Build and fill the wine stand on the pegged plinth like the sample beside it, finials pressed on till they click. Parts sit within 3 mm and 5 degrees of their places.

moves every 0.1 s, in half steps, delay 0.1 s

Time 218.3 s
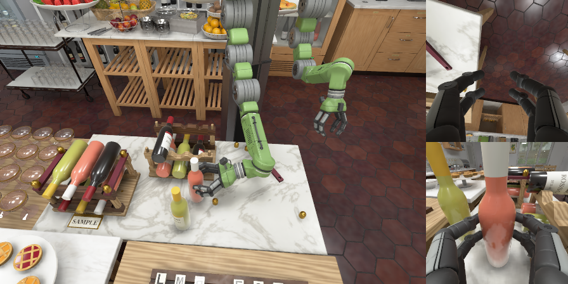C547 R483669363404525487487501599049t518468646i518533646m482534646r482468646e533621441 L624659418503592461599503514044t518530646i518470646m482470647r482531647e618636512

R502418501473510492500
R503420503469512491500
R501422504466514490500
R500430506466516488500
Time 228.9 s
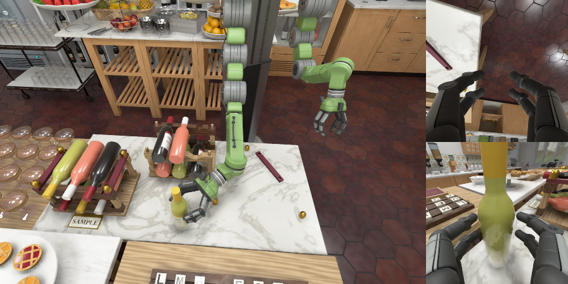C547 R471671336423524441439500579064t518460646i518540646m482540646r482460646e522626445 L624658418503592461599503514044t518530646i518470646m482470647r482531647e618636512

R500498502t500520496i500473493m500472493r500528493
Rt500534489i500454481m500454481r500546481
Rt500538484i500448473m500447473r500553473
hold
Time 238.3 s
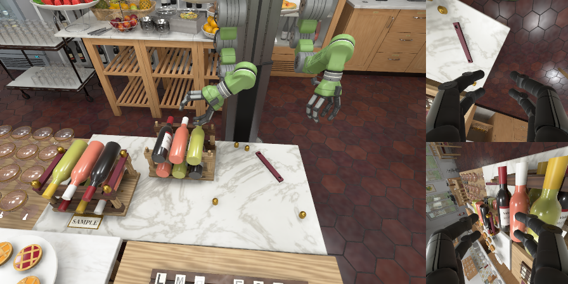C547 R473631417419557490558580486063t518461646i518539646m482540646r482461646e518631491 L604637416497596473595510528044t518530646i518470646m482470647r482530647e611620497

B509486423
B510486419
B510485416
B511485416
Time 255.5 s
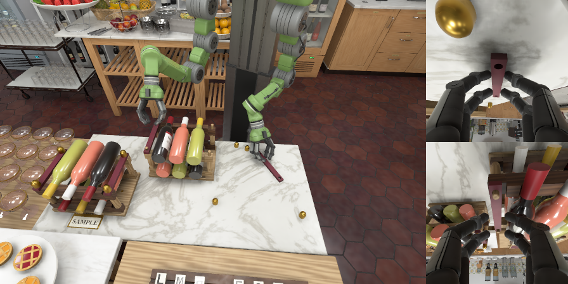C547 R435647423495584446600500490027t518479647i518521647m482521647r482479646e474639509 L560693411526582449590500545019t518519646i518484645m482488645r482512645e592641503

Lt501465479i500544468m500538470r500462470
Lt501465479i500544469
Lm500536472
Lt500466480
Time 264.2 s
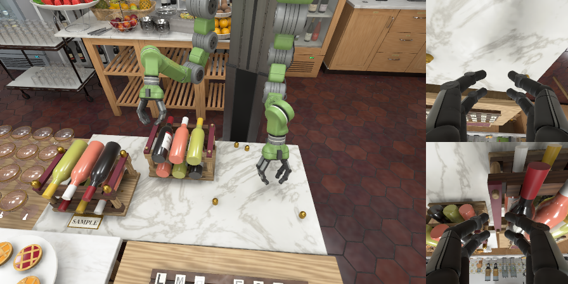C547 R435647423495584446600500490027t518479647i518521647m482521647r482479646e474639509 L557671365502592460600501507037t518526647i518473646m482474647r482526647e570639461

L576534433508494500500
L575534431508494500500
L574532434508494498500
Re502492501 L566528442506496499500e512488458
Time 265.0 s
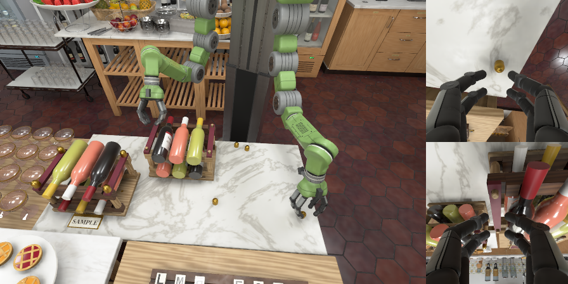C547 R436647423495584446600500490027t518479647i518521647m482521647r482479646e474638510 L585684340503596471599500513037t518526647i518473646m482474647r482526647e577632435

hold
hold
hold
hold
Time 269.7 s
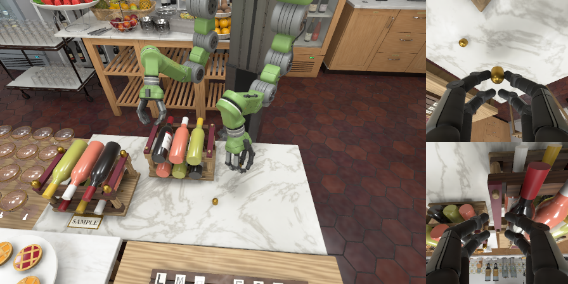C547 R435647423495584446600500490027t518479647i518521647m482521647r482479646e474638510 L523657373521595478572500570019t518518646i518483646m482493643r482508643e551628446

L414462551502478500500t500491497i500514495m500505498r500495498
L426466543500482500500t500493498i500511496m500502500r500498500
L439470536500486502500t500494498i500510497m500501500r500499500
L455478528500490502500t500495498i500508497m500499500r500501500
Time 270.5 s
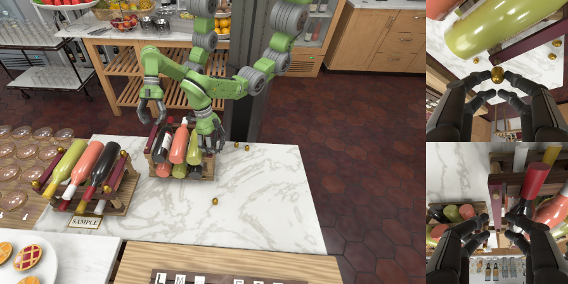C547 R435647423495584446600500490027t518479647i518521647m482521647r482479646e474638510 L501648385525595483557500582020t518518646i518483646m482491644r482510644e538613447

Lt500495499i500507498m500502500r500498500
Lt500493497i500510496m500505498r500495498
Li500511496
Lt500495498i500508497m500501499r500499499
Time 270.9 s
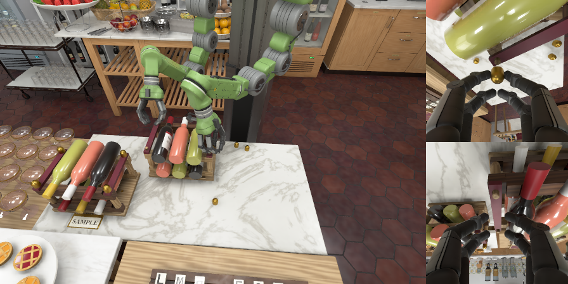C547 R435647423495584446600500490027t518479647i518521647m482521647r482479646e474638510 L501648385524595483557500582019t518518646i518483646m482493644r482508644e538613447

Lt500496499i500506498m500498501r500502501
L504498501t500494498i500509497m500501500r500499500
Lt500493498i500510497m500502499r500498499
Lt500492498m500503499r500497499
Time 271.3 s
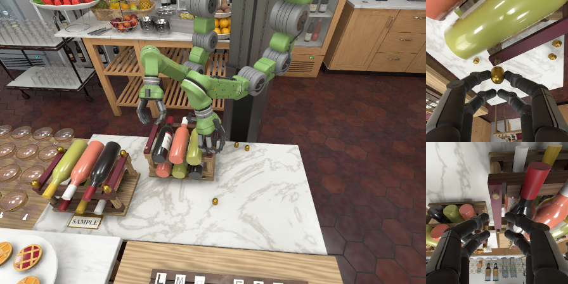C547 R435647423495584446600500490027t518479647i518521647m482521647r482479646e474638510 L501648385524595483557500582019t518518646i518483646m482493644r482508644e538613447

Lt500493498i500509497m500502500r500498500
Lt500495499i500508498m500500501r500500501
L499502504t500497499i500505499m500497501r500503501
L493504506i500504499m500496501r500504501
L488506509t500498499i500503499m500496501r500504501e494498500
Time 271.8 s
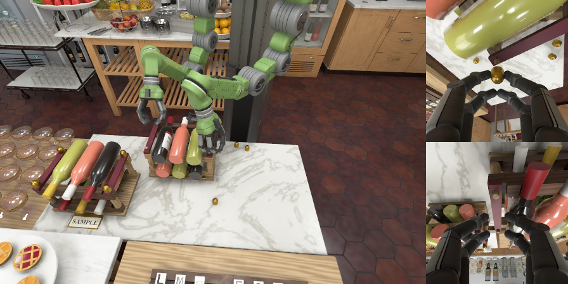C547 R435647423495584446600500490027t518479647i518521647m482521647r482479646e474638510 L501648385524595483557500582019t518518647i518483646m482493644r482508644e538614447

L486506510i500503499m500496501r500504501e492496500
L490508511i500502499e496498499
L498506507t500498500m500498501r500502501e498500500
L501504504t500497499i500505498m500501500r500499500
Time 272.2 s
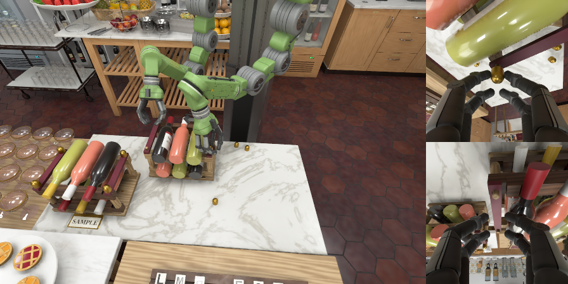C547 R435647423495584446600500490027t518479647i518521647m482521647r482479646e474638510 L498650387525595483557500582020t518518647i518482646m482488645r482513645e537613447

L502506501t500494498i500509497m500505498r500495498
L502508501t500495498i500507498m500504499r500496499
L502506500t500496499i500505499m500501500r500499500
L502508501t500497499i500504499m500498501r500502501
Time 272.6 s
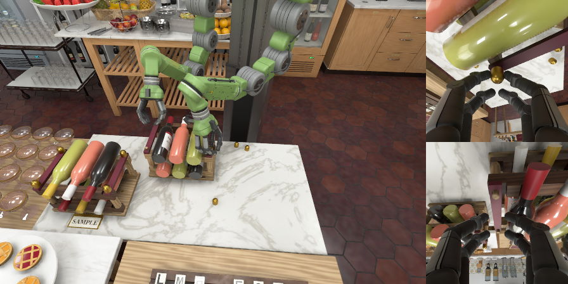C547 R435647423495584446600500490027t518479647i518521647m482521647r482479646e474638510 L498651387524596483557500582019t518518646i518483646m482491644r482510644e537614448

L502510501t500498500i500504499
L502510501i500503499m500497501r500503501
hold
Li500502500
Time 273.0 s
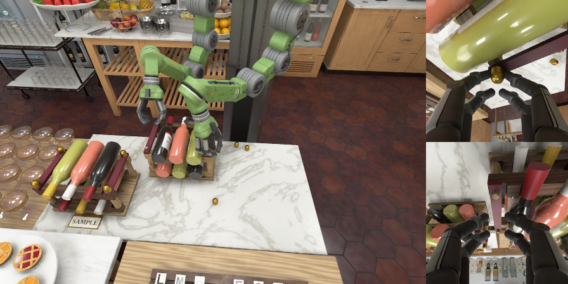C547 R435647423495584446600500490027t518479647i518521647m482521647r482479646e474638510 L498653387524595483557500582020t518518647i518482646m482489645r482512645e538616448

Lt500498499
Lm500499500r500501500
Lt500499500i500501500
Lt500500501m500501500r500499500
Lt500501500i500499500m500499500r500501500
Lt500502500i500498500m500498500r500502500
Lt500503500i500497500m500497500r500503500
Lt500502500
Lt500502500i500500499
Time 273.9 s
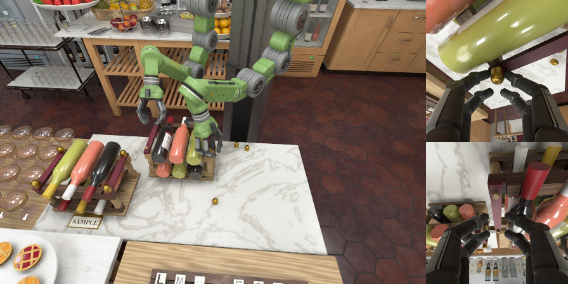C547 R435647423495584446600500490027t518479647i518521647m482521647r482479646e474638510 L498654387524596483557500582025t518520647i518480647m482485646r482515646e538616448

hold
Lt500504500i500499500m500498500r500502500
Li500499500
L500490502t500501500i500501500m500499500r500501500
L500476502i500501500m500501500r500499500
L500466502t500494500i500504501m500503501r500497501
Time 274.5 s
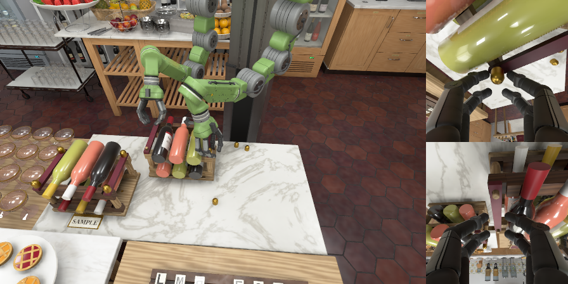C547 R435647423495584446600500490027t518479647i518521647m482521647r482479646e474638510 L498653387524595483557500582029t518524647i518479646m482483646r482517646e538616448

L502466501m500503501r500497501
L502472501t500494499i500505500m500504500r500496500
Lt500494500i500506500m500505500r500495500
Lt500495500i500506500m500505500r500495500
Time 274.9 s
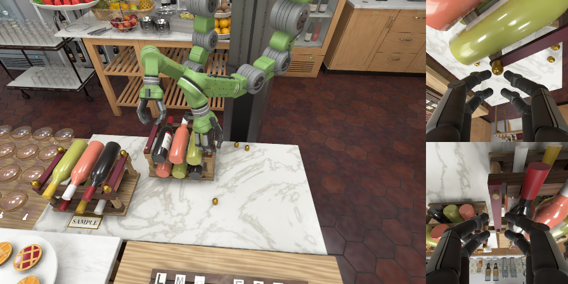C547 R435647423495584446600500490027t518479647i518521647m482521647r482479646e474638510 L498647387524595483557500582019t518518647i518483647m482486647r482515647e537611447

Lt500495500i500506500m500505500r500495500
L502500501t500495500i500506500m500505500r500495500
L502502501t500495500i500506500m500505500r500495500
L503510503t500495500i500506500m500504500r500495500
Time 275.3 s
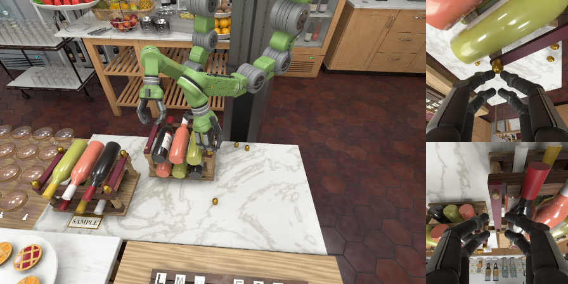C547 R435647423495584446600500490027t518479647i518521647m482521647r482479646e474638510 L498647387524595483557500582007t518512647i518489647m482491647r482510647e537611447

L503518503t500495500
L503524503t500496498i500506497m500507497r500493497
L503534503t500484491i500524487m500525486r500475486
L504544501t500471481i500540470m500541469r500460469
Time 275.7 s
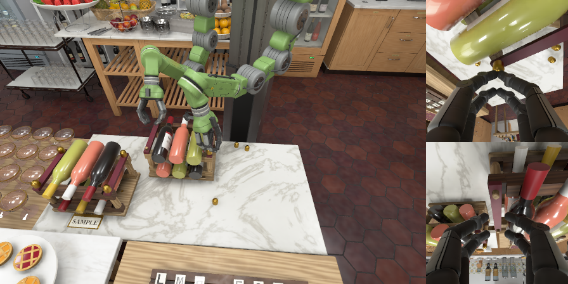C547 R435647423495584446600500490027t518479647i518521647m482521647r482479646e474638510 L498648387523596482557501582000t518508647i518494647m482494647r482506647e537612447

L505552503t501464474i500548458m500548456r500452457
L505556503m500547457
Lt501466476i500545461
Lr500454458
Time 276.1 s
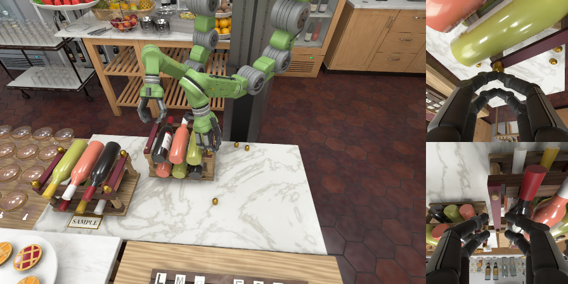C547 R436646424494584446600500490027t518479647i518521647m482521647r482479646e474637510 L498648387522596482557503582000t517505644i518496644m482496646r482505646e537614447

hold
Li500545462
L506544500
L506526500
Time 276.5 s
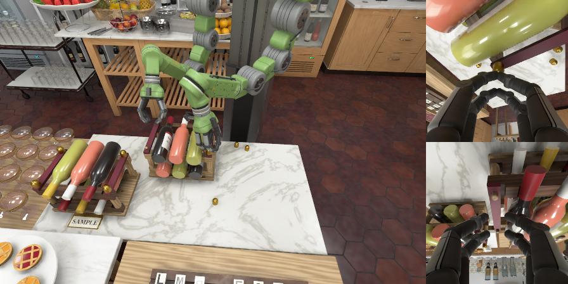C547 R436647424494584446600500490027t518479647i518521647m482521647r482479646e474638510 L498648387521596482557503582000t517505644i518496644m482496646r482505646e537614447

L504504501t501471481i500541468m500542464r500458464
L502482501t501489493i500520488m500521485r500479485
L513460509499504496500t501502500i500500499m500501497r500499497
L532442527498512499500t501514502i500484502m500485500r500515500
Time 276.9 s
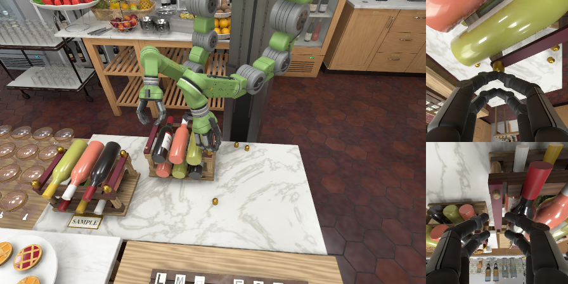C547 R435648422495584446600500490027t518479647i518521647m482521647r482479646e474638510 L497647387524596484557500582000t518507644i518497644m482495646r482505646e537612447

L556448550500518498500t500518502i500478502m500480501r500520501
L574468564501524498500t500516502i500480502m500481502r500519502
L579494567501528498500
L580518564501530498500
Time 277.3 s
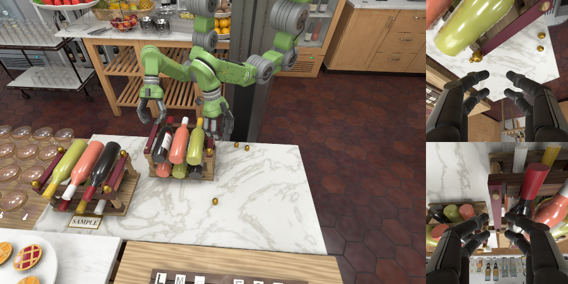C547 R435647423495584446600500490027t518479647i518521647m482521647r482479646e474638510 L509638397522596480568500573032t518525647i518477646m482477647r482524646e546606456

L575538559501532498500
L570554556503534497500
L563568552503534497500
L559578547503534497500
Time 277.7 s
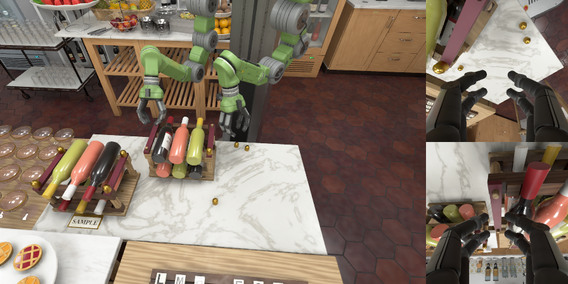C547 R435647423495584446600500490027t518479647i518521647m482521647r482479646e474638510 L523646408517596476584499555036t518526647i518474646m482474647r482526647e563615470

L555584544501532498500e565554562
Re500498500 L552586541501532498500e565542562
L547586540501532498500
L547584540501530498500
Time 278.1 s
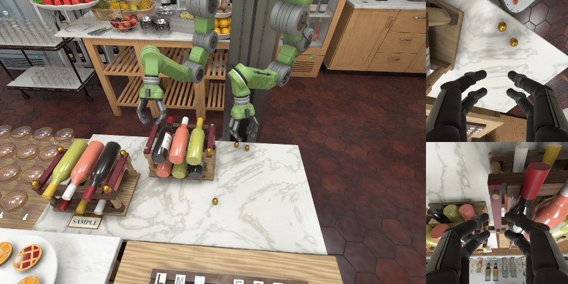C547 R435647423495584446600500490027t518479647i518521647m482521647r482479646e474638509 L534663417512596473594498534036t518526647i518474646m482474647r482526647e577626484

L544580536501526498500
L536568530500520500500
L529554524500516500500
L521538517500510500500
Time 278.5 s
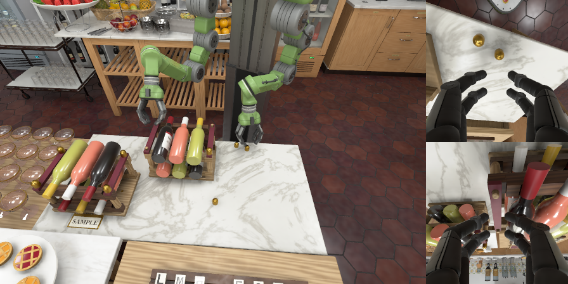C547 R435647423495584446600500490027t518479647i518521647m482521647r482479646e474637510 L542679423508596472598497517036t518526647i518474646m482474647r482526647e587631495

L513520511500506500500
L508508506
L503502503
L500500502
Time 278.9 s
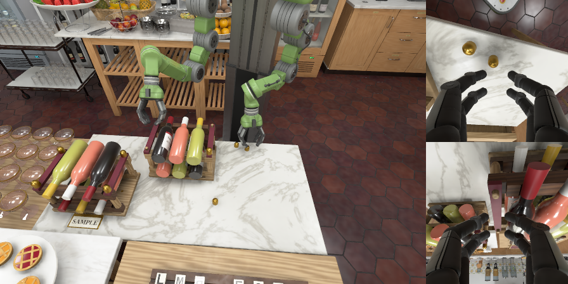C547 R435647423495584446600500490027t518479647i518521647m482521647r482479646e474637510 L544683425507596472599496513036t518526647i518474646m482474647r482526647e591632500

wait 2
L498510500499500502500
L494522500499500504500
L494534500499500504500
L494540500499500504500
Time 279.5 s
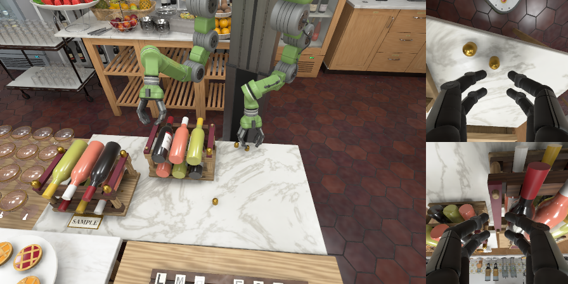C547 R435647423495584446600500490027t518479647i518521647m482521647r482479646e474637510 L543685425506596472599498513036t518526647i518474646m482474647r482526647e591632500

L496538501
L500530502t500496500i500502500m500503500r500497500
L500520502t500495499i500506499m500507499r500494499
L501512504t500484494i500522492m500523492r500478492
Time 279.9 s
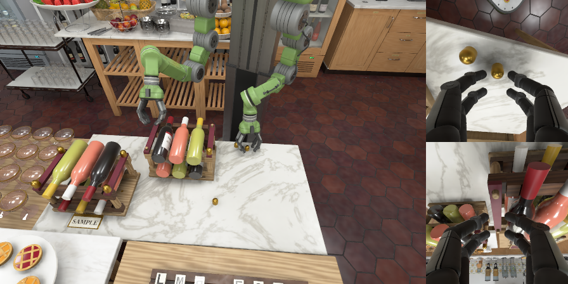C547 R435647423495584446600500490027t518479647i518521647m482521647r482479646e474637510 L542692425504596471599500513035t518525647i518474646m482474647r482526647e591634500

L500504502t500498500i500501500m500502500r500498500
Lt500503502i500496502m500495502
L502500501t500505502i500494503
Lt500499500i500500501m500500501r500500501
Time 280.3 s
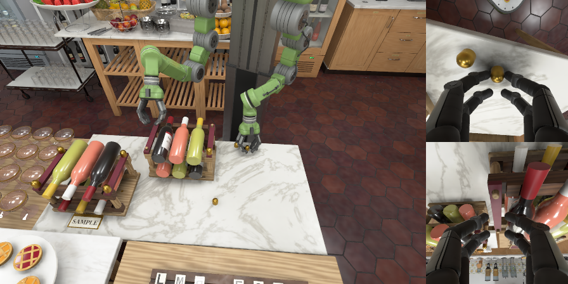C547 R435647423495584446600500490027t518479647i518521647m482521647r482479646e474637510 L542694425504596471599500513025t518520646i518480646m482483645r482518645e591635500

Lt500495500i500505500m500504500r500496500
Lt500497500i500503500m500502500r500499500
Lt500485495i500521492m500521492r500480493
Lt500473486i500538479m500537479r500464480
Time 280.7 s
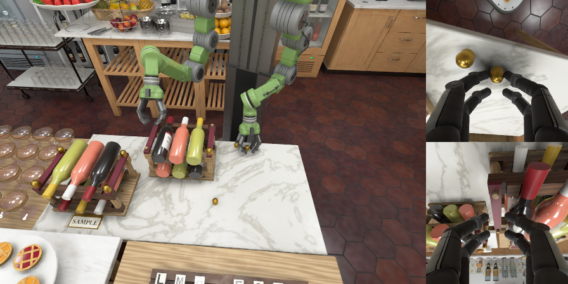C547 R435647423495584446600500490027t518479647i518521647m482521647r482479646e474637510 L542694425504596471599500513022t518518647i518480647m482482647r482518646e591635500

Lt500472485i500538478m500536478r500464479
Lt500479490i500530485m500518490r500482490
Lt500486494i500521491m500509496r500491496
Lt500491496i500515494m500503499r500497499
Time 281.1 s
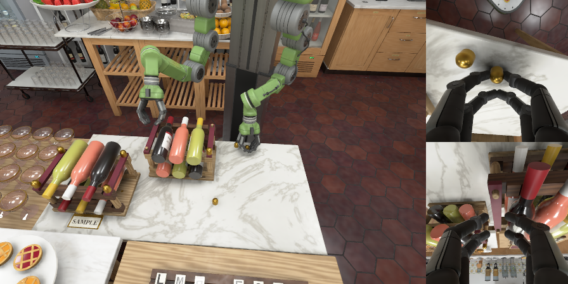C547 R435647423495584446600500490027t518479647i518521647m482521647r482479646e474637510 L542694425504596471599500513017t518516646i518483646m482495642r482506642e591635500

L500496502t500495498i500509497m500498501r500502501
L500488502t500496499i500507498m500496502r500504502
L500476502500502500500
L494454501500506500500t500494498i500508497m500499500r500501500
L488432501500512500500i500507498
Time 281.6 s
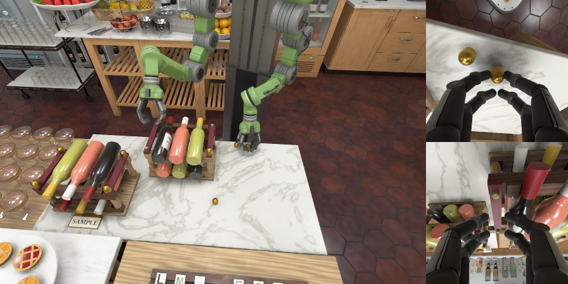C547 R435647423495584446600500490027t518479647i518521647m482521647r482479646e474637510 L542691425504596471599500512019t518518646i518483646m482491644r482510644e591634500

L473418499500520500500t500495498i500506498m500499500r500501500
L461410500500526500500
L452408498500530500500t500494498i500508497m500500501r500500501
L450410498500532500500t500493497i500510496m500502499r500497499
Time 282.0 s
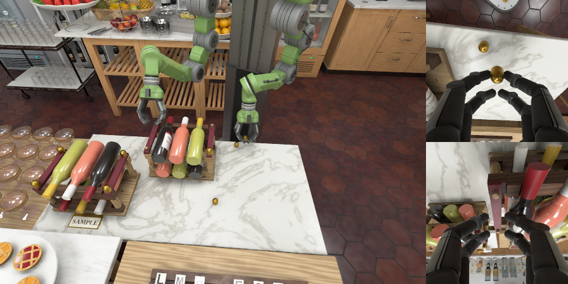C547 R435647423495584446600500490027t518479647i518521647m482521647r482479646e474637510 L536674425499596471600500497019t518517646i518482646m482491643r482510644e590632497

L446414497500534500500t500492497i500511496m500504498
L440418499500536500500t500493498i500510497m500502499
L429428497500536500500i500509497
L421438497500536500500
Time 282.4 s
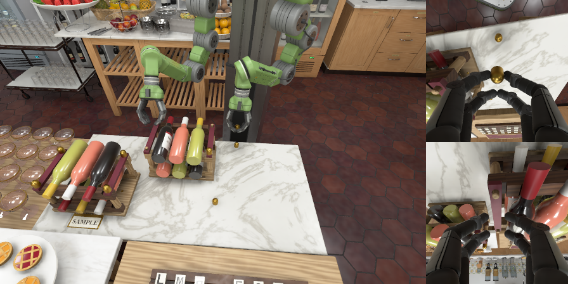C547 R435647423495584446600500490027t518479647i518521647m482521647r482479646e474637510 L525659424493596472597500476019t518517646i518483646m482493642r482508643e583628489

L410452496500534502500t500494498i500508498m500499501r500501501
L408466496500532502500t500495498i500507498m500498501r500503501
L415480497499528502500t500496499i500505499m500496502r500504502
L429492497499522502500t500497499i500504499m500495502r500505502
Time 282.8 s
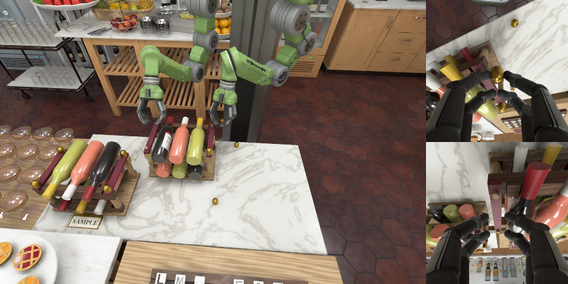C547 R435647423495584446600500490027t518479647i518521647m482521647r482479646e474637510 L505648423486596475587500451019t518517646i518482646m482492643r482509644e572623479

L448500499500514502500t500498499i500503499r500504501
L465502501500508502500t500499499i500503499m500496501r500504501
L484500502i500502499
Lt500496499i500506498m500502499r500498499
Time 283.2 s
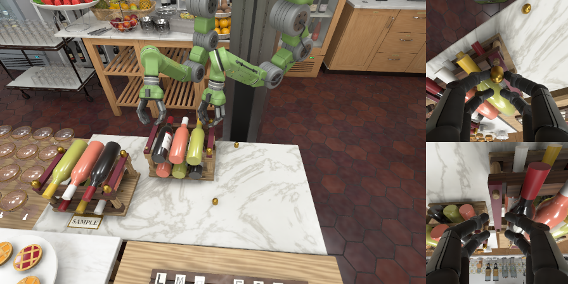C547 R435647423495584446600500490027t518479647i518521647m482521647r482479646e474637510 L495648422483596476582500443020t518518646i518482646m482487645r482514645e564623474

Lt500491497i500511496m500508497r500492497
Lt500487495i500518493m500515494r500485494
Lt500487495i500519492m500513494r500487494
L505502505t500488496i500517493m500507497r500493497
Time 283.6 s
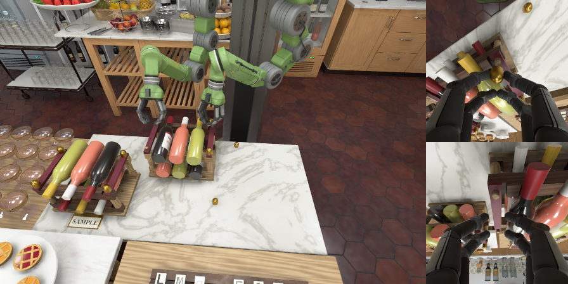C547 R435647423495584446600500490027t518479647i518521647m482521647r482479646e474637510 L495648422483596476582500443018t518516646i518482646m482494642r482507642e563623474

L508506508t500491498i500513496m500502500r500498500
L509508512t500494498i500510497m500499501r500501501
L509510512t500495498i500507498m500497501r500503501
L506508509t500496499i500506499m500496502r500504502
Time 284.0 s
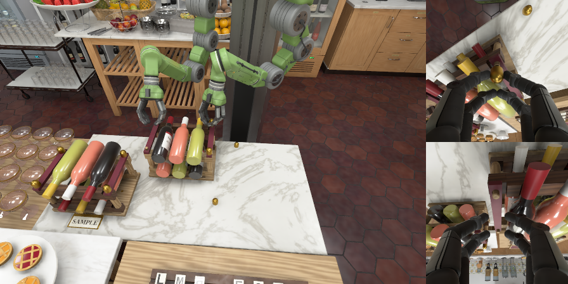C547 R435647423495584446600500490027t518479647i518521647m482521647r482479646e474637510 L496649424483596476582500443019t518517647i518482646m482493643r482508643e565624475

L503506503t500497499i500504499m500495502r500505502
L502506501m500495502r500505502
L502506500t500498499i500504499
L502506501i500503499m500497501r500503501
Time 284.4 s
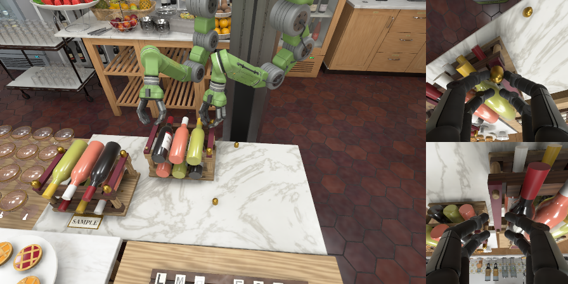C547 R435647423495584446600500490027t518479647i518521647m482521647r482479646e474637510 L496651424483596476582500443020t518517647i518482647m482488645r482513645e566625476

L500506502
L502510501
L502510501i500502499m500499500r500501500e505498503
L502508501t500499500m500499500
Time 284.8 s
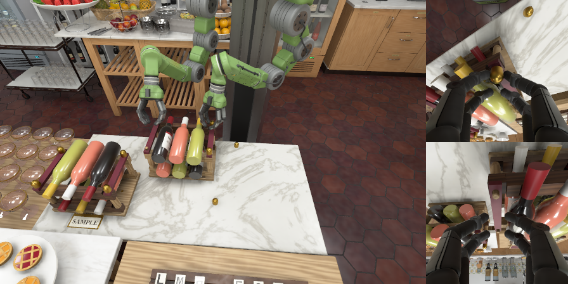C547 R435647423495584446600500490027t518479647i518521647m482521647r482479646e474637510 L496653424483596476582500443020t518517647i518481647m482486646r482515646e566626476

Lr500501500
Lt500498500i500504499
Lt500497499i500505499m500502499r500498499
Lt500498499i500504499m500501499r500499499
Lt500499500i500501500m500501500r500499500
Lt500501500i500499500m500498501r500502501
Lt500502500i500498500m500497501r500503501
Lt500502500i500498500m500497500r500503500
Lt500502500
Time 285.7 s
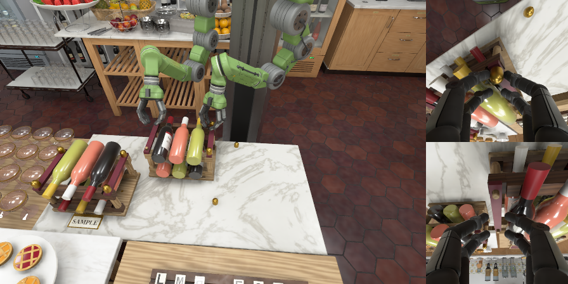C547 R435647423495584446600500490027t518479647i518521647m482521647r482479646e475637510 L497654424483596476582500443023t518519647i518480647m482485646r482516646e567625477

L500498502t500502500i500498500m500496500r500503500
Lt500502500i500499500m500495501r500504501
hold
hold
L502496501t500499500i500501500m500501500r500499500
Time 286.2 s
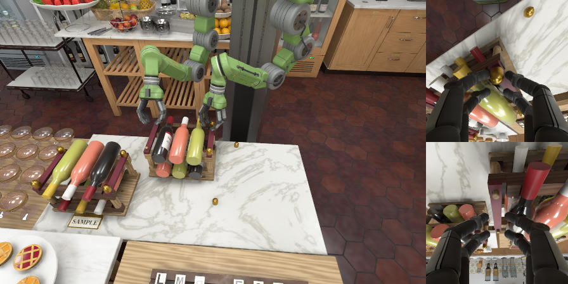C547 R435647423495584446600500490027t518479647i518521647m482521647r482479646e475637510 L496654424483596476582500443027t518522647i518478647m482479647r482521647e567625477

L502484501i500502500m500501500r500499500
L500472502t500497500i500503500m500503500r500497500
L500466502t500494500i500505500m500505500r500495500
L500468502i500505500m500505500r500495500
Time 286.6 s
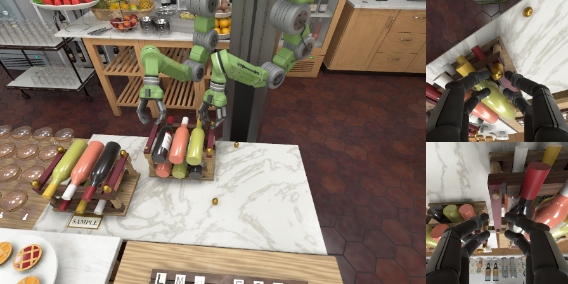C547 R435647423495584446600500490027t518479647i518521647m482521647r482479646e475637510 L496650424483595476582500443023t518519647i518480647m482481647r482519647e566624476

L502480500t500494500i500505500m500505500r500494500
Lt500494500i500505500m500505500r500494500
Lt500494500i500505500m500505500r500494500
Lt500494500i500505500m500506500r500494500
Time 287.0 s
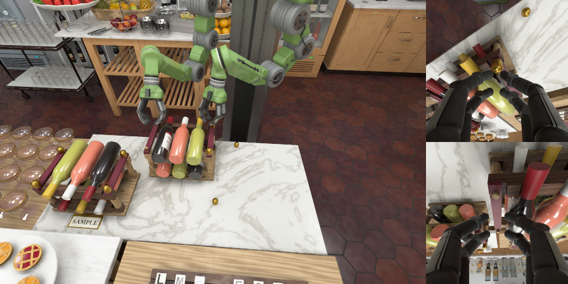C547 R435647423495584446600500490027t518479647i518521647m482521647r482479646e475637510 L496647424483596476582500443009t518512647i518486647m482487647r482512647e565622476

L500502502t500494500i500505500m500506500r500494500
L500506502t500495500i500505500m500506500r500494500
L502512501i500505500m500505500
L502520501t500495498i500506497m500507497r500493497
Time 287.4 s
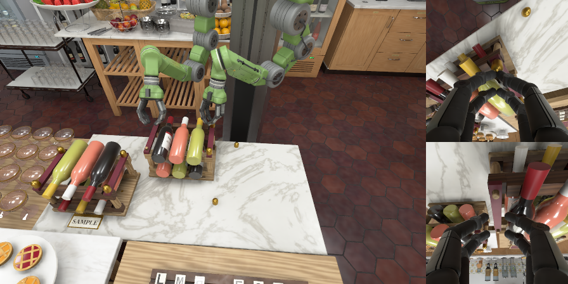C547 R435647423495584446600500490027t518479647i518521647m482521647r482479646e475637510 L496647424483595476582500443000t518505647i518491647m482493647r482507647e565622476

L502532501t500482491i500525487m500525486r500475486
L502540501t500470480i500541470m500541469r500459468
L502550501t500464472i500549458m500547457r500453456
L502558501r500453457
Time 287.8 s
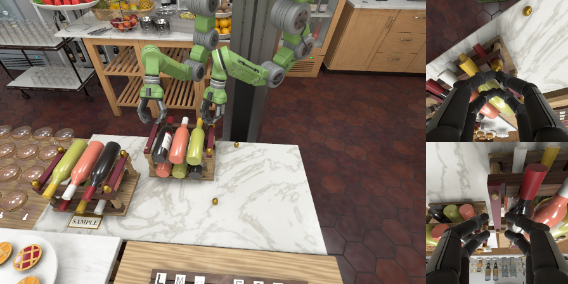C547 R436647424494584446600500490027t518479647i518521647m482521647r482479646e475637510 L496648424482595475582501443000t518504646i518492646m482495646r482504646e566623476

L502560500t501467475i500547461m500546458r500454458
L502558500i500546463
L497504495500500500500
hold
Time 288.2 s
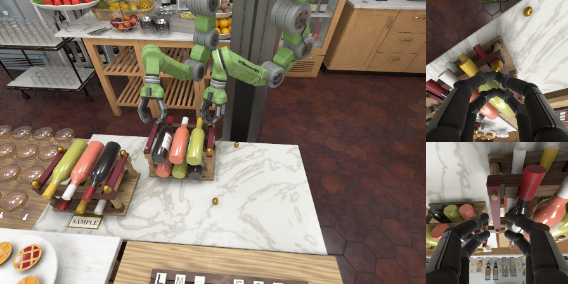C547 R436647424494584446600500490027t518479647i518521647m482521647r482479646e475637510 L496648425482595476582501443000t517503644i518493644m482495646r482504646e565623475

R497502495
Li500546462
hold
L502504501
